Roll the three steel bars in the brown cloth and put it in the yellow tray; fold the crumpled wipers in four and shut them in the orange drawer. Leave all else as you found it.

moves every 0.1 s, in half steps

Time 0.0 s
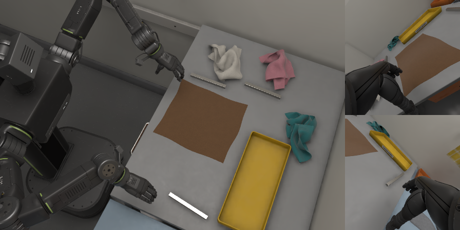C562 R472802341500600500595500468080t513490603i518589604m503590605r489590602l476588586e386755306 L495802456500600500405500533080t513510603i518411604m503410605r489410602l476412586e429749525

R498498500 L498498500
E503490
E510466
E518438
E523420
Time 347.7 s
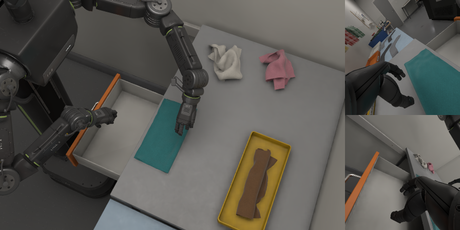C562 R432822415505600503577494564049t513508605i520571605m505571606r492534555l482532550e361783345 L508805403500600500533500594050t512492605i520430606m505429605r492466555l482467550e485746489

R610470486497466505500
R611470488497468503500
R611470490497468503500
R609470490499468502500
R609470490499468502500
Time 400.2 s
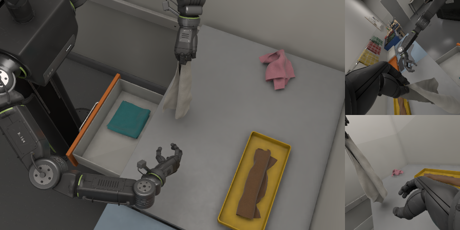C562 R494785371483547587598500519030t513518605i520561605m505561605r492534555l482533550e406760342 L507729421508600498524500597000t512469605i521460605m505461605r491464547l482465543e481702510

L497500503
hold
hold
hold
hold
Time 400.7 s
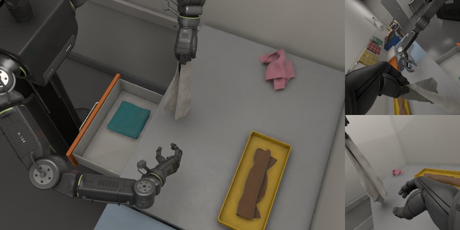C562 R494785371483547587598500519030t513518605i520561605m505561605r492534555l482533550e406760342 L507729421508600498524500597000t512469605i521460605m505461605r491464547l482465543e481702510

hold
hold
L496498499
hold
hold
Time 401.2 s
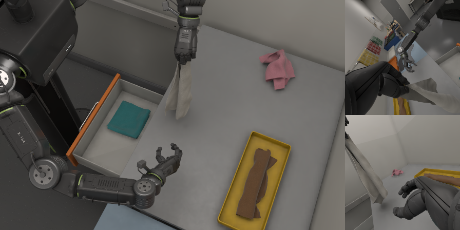C562 R494785371483547587598500519030t513518605i520561605m505561605r492534555l482533550e406760342 L507729421508600498524500597000t512469605i521460605m505461605r491464547l482465543e481702510

hold
hold
hold
hold
hold
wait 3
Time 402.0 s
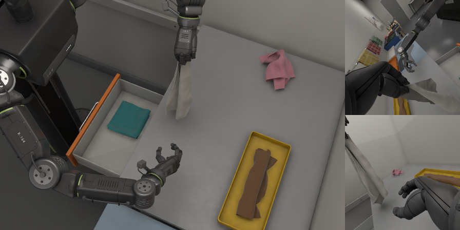C562 R494785371483547587598500519030t513518605i520561605m505561605r492534555l482533550e406760342 L507729421508600498524500597000t512469605i521460605m505461605r491464547l482465543e481702510

hold
hold
hold
hold
hold
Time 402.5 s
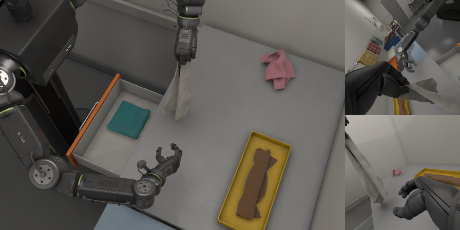C562 R494785371483547587598500519030t513518605i520561605m505561605r492534555l482533550e406760342 L507729421508600498524500597000t512469605i521460605m505461605r491464547l482465543e481702510

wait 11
R497496511500504500500
R494494522498510501500
R490492540496516499500e465500479
R488488553496522499500
R487484564496526499500
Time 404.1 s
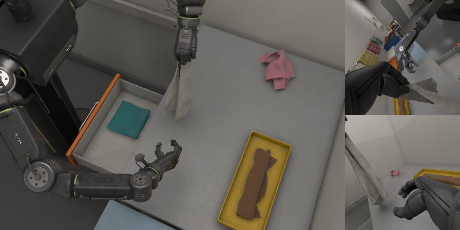C562 R494785375489549587599501512030t513518605i520561605m505561605r492534555l482533550e401760339 L507729421508600498524500597000t512469605i521460605m505461605r491464547l482465543e481702510

R484484569496528499500
R484484569496528499500
R484484569496528499500
R486484568496528499500
R486486568496528499500
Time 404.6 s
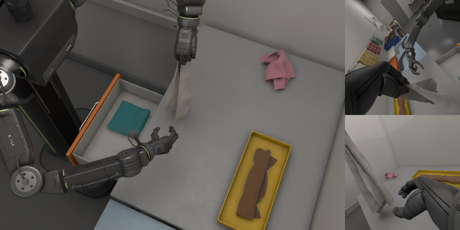C562 R492783387504552585600501495030t513518605i520561605m505561605r492534555l482533550e393757334 L507729421508600498524500597000t512469605i521460605m505460605r491464547l482465543e481702509

R487490564498524499500e504454484
R491494557499518498500
R494500547
R496504538
R499508534500502500500
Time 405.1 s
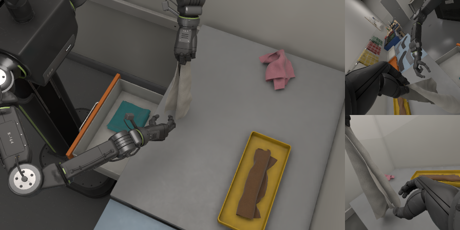C562 R491782399516553583598500481030t513518605i520561605m505561605r492534555l482533550e395751332 L507729421508600498524500597000t512469605i521460605m505460605r491464547l482465543e481702509

R500512531
R502514529
R502516529
R504516528
R504516528
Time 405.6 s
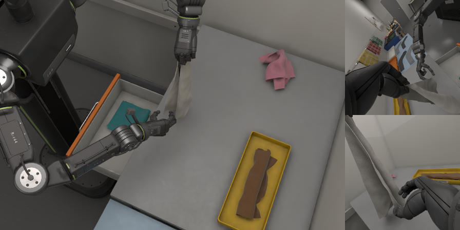C562 R492785404516553583598500481030t513518605i520561605m505561605r492534555l482533550e397754334 L507729421508600498524500597000t512469605i521460605m505460605r491464547l482465543e481702509

R502514522
R501510518
R499506513
hold
hold
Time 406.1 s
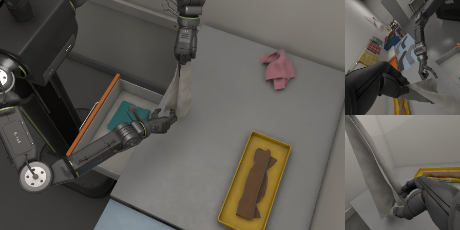C562 R492787407516553583598500481030t513518605i520561605m505561605r492534555l482533550e399756336 L507729421508600498524500597000t512469605i521460605m505460605r491464547l482465543e481702509

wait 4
R497498503
hold
hold
hold
Rt500505500i500495500m500495500
R499496502
Rt500505500i500495500m500495500
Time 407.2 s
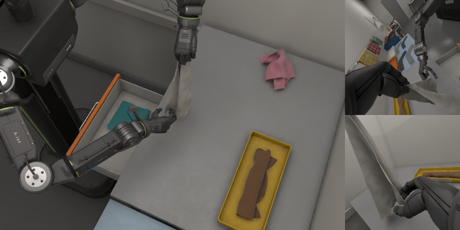C562 R492787408516553583598500481022t513522605i520557605m505557605r492534555l482533550e399757336 L507729421508600498524500597000t512469605i521460605m505460605r491464547l482465543e481702509

Rt500505500i500495500m500495500
Ri500495500m500495500
Rt500504500i500495500m500495500
Rt500504500i500495500m500495500
Rt500505500i500495500m500495500
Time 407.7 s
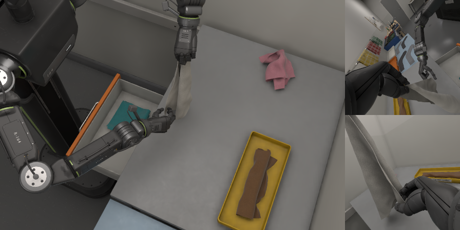C562 R493786408516553583598500481011t513527605i520550605m505551605r492534555l482533550e399756336 L507729421508600498524500597000t512469605i521460605m505460605r491464547l482465543e481702509

Rt500505500i500495500m500495500
Rt500505500i500494500m500495500
Rt499505500i500494500m500495500
Rt499505500i500494499m500495500
Rt500505500i500494498m500494500
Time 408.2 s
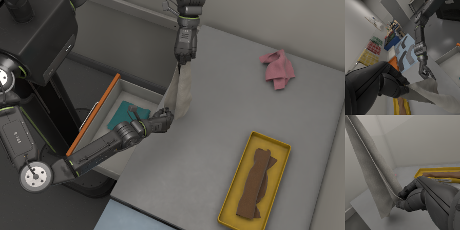C562 R493787408516553583598500481000t512533605i521543606m506544606r492534555l482533550e399756336 L507729421508600498524500597000t512469605i521460605m505460605r491464547l482465543e481702509

Rt500507499m500494499
Ri499497499m499497499
Rt501510497i498496499m499495497r500500499
Rt501515495i497494498m499493496r500500497l500500498
Rt501514495l501500498
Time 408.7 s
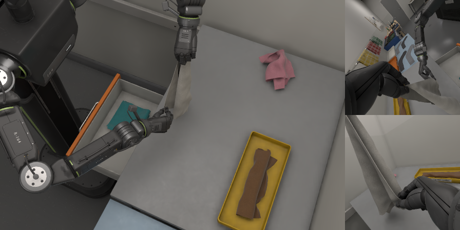C562 R493786408516553583598500481000t513533606i521542606m506542606r492534554l482533550e399756336 L507729421508600498524500597000t512469605i521460605m505460605r491464547l482465543e481702509

hold
Rr500500498l501500498
R497496503r500500498
Rr500500498l500500498
Rr500500498l500500498
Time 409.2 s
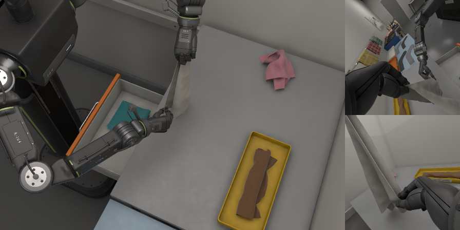C562 R492786408516553583598500481000t513533606i520542605m506542606r492534551l482533546e399756336 L507729421508600498524500597000t512469605i521460605m505460605r491464547l482465543e481702509

Rr500500498
Rr500500498l500500498
Rr499500498
Rr499501498l500501499
Rl500501499
hold
